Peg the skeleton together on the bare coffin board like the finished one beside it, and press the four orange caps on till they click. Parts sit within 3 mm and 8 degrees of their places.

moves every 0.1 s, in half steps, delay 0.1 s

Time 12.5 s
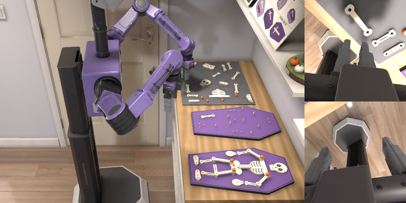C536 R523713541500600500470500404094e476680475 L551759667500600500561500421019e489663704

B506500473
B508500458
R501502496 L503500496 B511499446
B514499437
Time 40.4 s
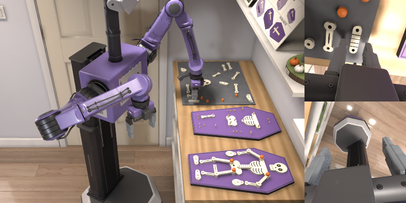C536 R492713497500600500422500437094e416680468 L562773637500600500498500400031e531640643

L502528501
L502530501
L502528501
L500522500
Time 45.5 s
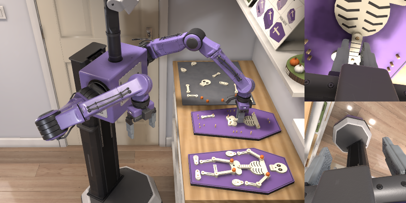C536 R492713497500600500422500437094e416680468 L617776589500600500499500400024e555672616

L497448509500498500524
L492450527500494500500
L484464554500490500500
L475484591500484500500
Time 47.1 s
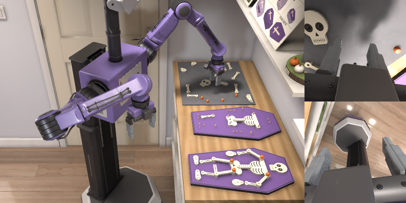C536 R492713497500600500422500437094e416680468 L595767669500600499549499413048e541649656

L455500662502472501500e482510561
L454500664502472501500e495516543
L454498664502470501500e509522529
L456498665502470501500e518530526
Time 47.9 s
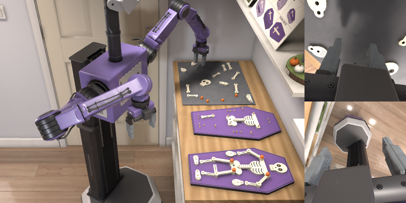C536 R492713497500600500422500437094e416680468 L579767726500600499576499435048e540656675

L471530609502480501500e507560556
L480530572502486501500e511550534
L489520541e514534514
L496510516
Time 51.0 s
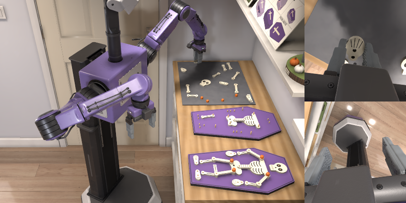C536 R492713497500600500422500437094e416680468 L578767728500600500543500410033e541658675

L526500395500592500500
L524500396500592500500
L524500394498592499500
L524500394498592499500
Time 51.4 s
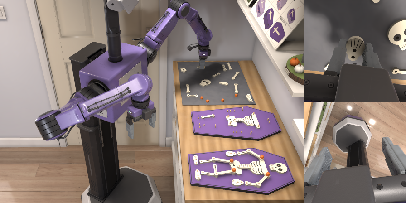C536 R492713497500600500422500437094e416680468 L583767709500600501487501401033e539652669

L526500395500592500500
L526500395500592500500
L526498395500592500500
L524500394500592500500
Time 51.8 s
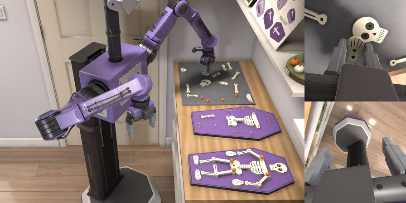C536 R492713497500600500422500437094e416680468 L587767690500600501435501424033e537649665

L524500396500592500500
L524500396500592500500
L524500396499592502500
L524500394499592502500
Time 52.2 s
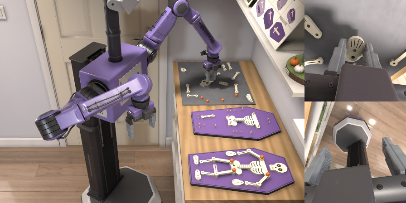C536 R492713497500600500422500437094e416680468 L591767672500600501404501471033e537648662

L526500395498592499500
L526498395498592499500
L524498396498592499500
L524498394500592500500
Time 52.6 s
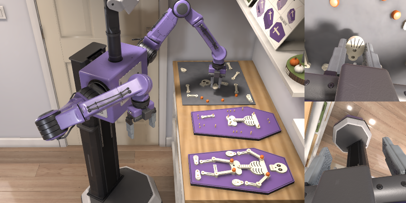C536 R492713497500600500422500437094e416680468 L596767651500600500406500534033e541650660

L524500394500592500500
L526500395498590499500
L525500396498590499500
L525502398498590499500
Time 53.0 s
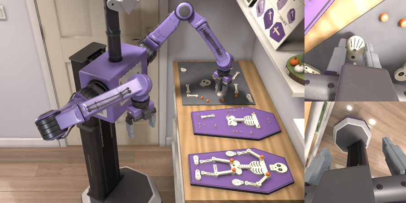C536 R492713497500600500422500437094e416680468 L600767634500600501434499575033e545653658

L522504399500588500500
L519510413498576499500
L516514429498560499500
L510516455498540499500
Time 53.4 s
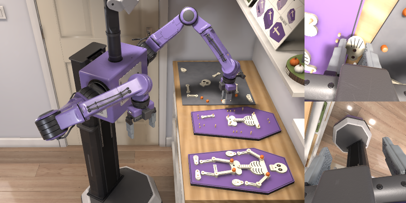C536 R492713497500600500422500437094e416680468 L605768615500600500487500599033e553661654

L505512474500522500500
L503508491
L501506498500502500500
L500504500
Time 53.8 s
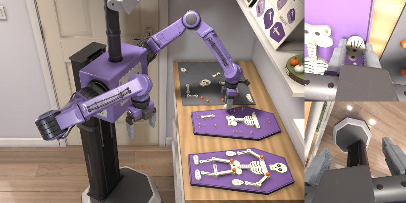C536 R492713497500600500422500437094e416680468 L606770610500600500501500600033e555663652

hold
hold
hold
L498510499
L496520499
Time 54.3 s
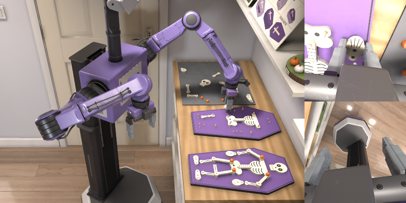C536 R492713497500600500422500437094e416680468 L606770610500600500501500600033e555663652

L496526500
L497524501
L499520502
L500518500
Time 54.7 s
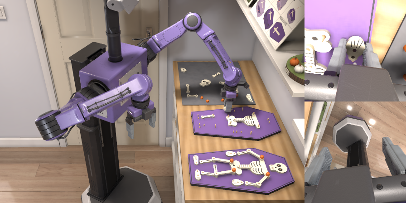C536 R492713497500600500422500437094e416680468 L605774610500600500501500600033e556665651

L500518500
L498518499
L500512500
hold
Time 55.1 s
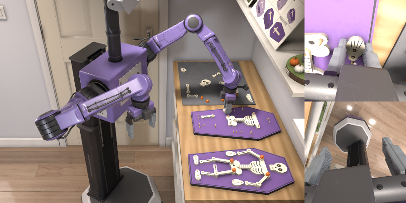C536 R492713497500600500422500437094e416680468 L605777610500600500501500600033e557666650

hold
hold
L500502500500500500510
L500502500500500500509
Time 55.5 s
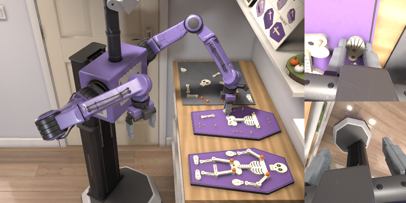C536 R492713497500600500422500437094e416680468 L605778610500600500501500600033e557667650

hold
hold
hold
L500492500
L500482500
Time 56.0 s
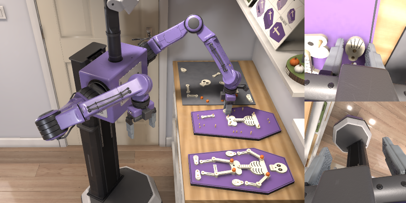C536 R492713497500600500422500437094e416680468 L605778610500600500501500600042e557667650

L499460502
L495444507500496500507
L488442526500486500500
L478456549500474500500
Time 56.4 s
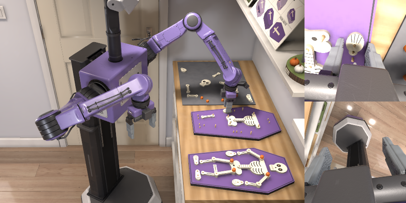C536 R492713497500600500422500437094e416680468 L605771611500600500499500600048e554662653

L464476580500458500500e455456541
L452490608500444500500e449454547
L442498628500432500500e442454549
L436500638499426502500e437458549
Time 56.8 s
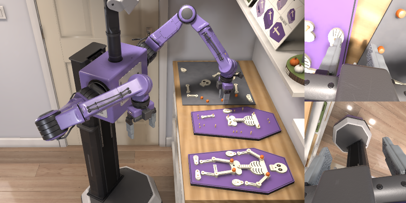C536 R492713497500600500422500437094e416680468 L600767623501600500478500598049e548656659

L435502642499424502500e435462544
L435500642501424503500e436466536
L435500642502424501500e443462511
L434500644502424501500e454462485
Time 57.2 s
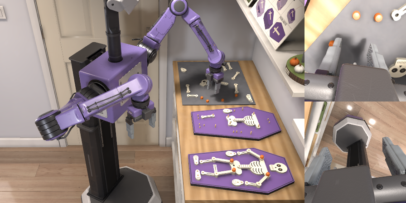C536 R492713497500600500422500437094e416680468 L588767647500600499437501578049e536649667

L436500645502424501500e469466469
L436500645502424501500e482478468
L438498645502424501500e494488475
L435500647502424501500e507496481
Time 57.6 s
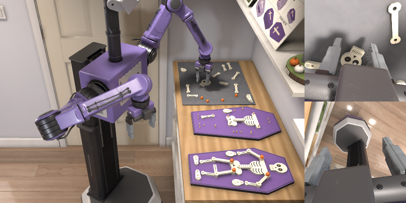C536 R492713497500600500422500437094e416680468 L577767672500600499409501541049e529643665

L437498647502424501500e519506488
L435500647502424501500e532516495
L439504644502426501500e542530503
L439512637502428501500e546540519
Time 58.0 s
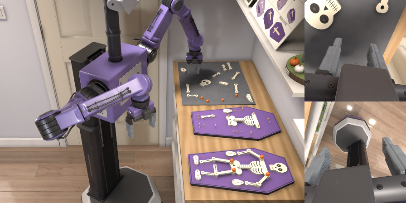C536 R492713497500600500422500437094e416680468 L564767700501600499401500490049e533645664

L448524619502438501500
L458532597502450501500
L472530564502466501500
L482520536502480501500
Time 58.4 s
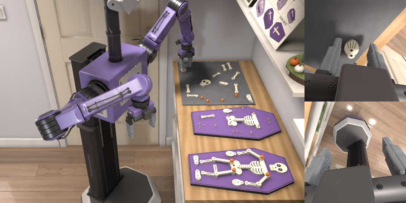C536 R492713497500600500422500437094e416680468 L555771721501600499411500455049e537652672

L493510514
hold
hold
hold
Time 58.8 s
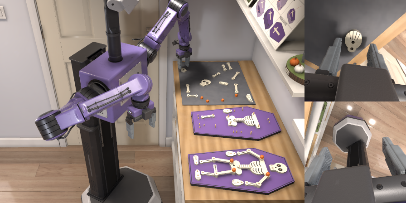C536 R492713497500600500422500437094e416680468 L554773724501600500414500449049e538653673

hold
L502508501
L504518501
L504528501
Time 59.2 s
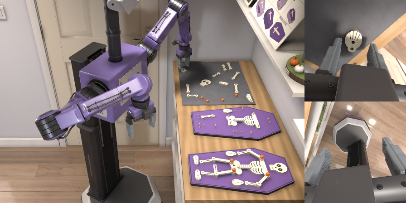C536 R492713497500600500422500437094e416680468 L554774724500600500414500449049e538654674

L505530504
L503526503
L502520501
L500512500
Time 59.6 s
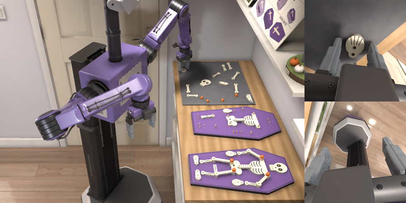C536 R492713497500600500422500437094e416680468 L555778724500600500414500449049e539656676

L500506500500498500460
L500502500500500500460
L500500500500500500467
hold
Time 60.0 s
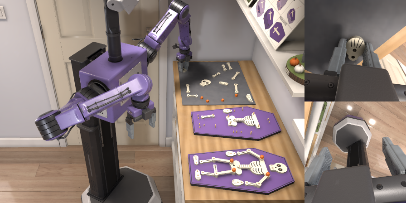C536 R492713497500600500422500437094e416680468 L555780724500600500414500449033e539657677

hold
L500494500
L501482498
L504458489500504500500
L507438475500508500500
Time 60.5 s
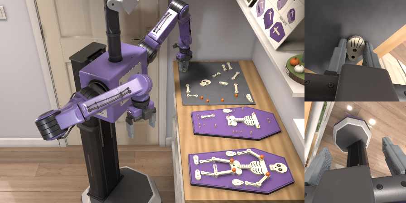C536 R492713497500600500422500437094e416680468 L555778724500600500414500449033e539657676

L516434444500520500500e490454435
L525446415500532500500
L537468383499546502500
L544486363499554502500
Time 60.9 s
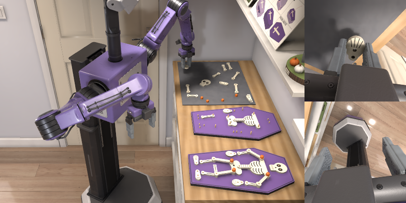C536 R492713497500600500422500437094e416680468 L559767711501600500406501465033e536647663

L551496350499558502500
L550500346498560499500
L551500344498560499500e492484424
L549500343498560499500e493490425
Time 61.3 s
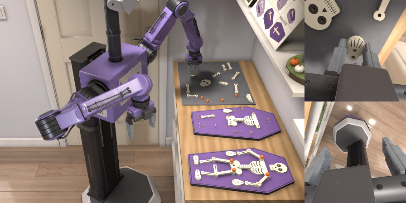C536 R492713497500600500422500437094e416680468 L568767684500600500400500500033e535643649

L549500343498560499500e496494424
L549500343498560499500e495498432
L551500344498560499500e496502435
L551500344498560499500e498508435
